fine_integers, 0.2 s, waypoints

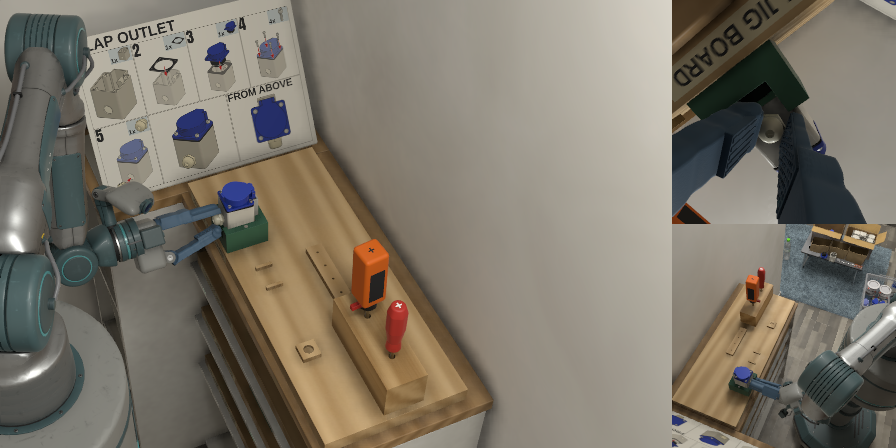R 463 227 87, 99 -16 -1, 10 60 79, 18. Base. Camera -154 -936 1503, 41 54 -74, 82 -57 4
46266,22671,8722,8201,13822,5884,1800,0,0,0

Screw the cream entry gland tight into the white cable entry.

46261,22228,8731,10478,12627,8304,1449,1,-1,0
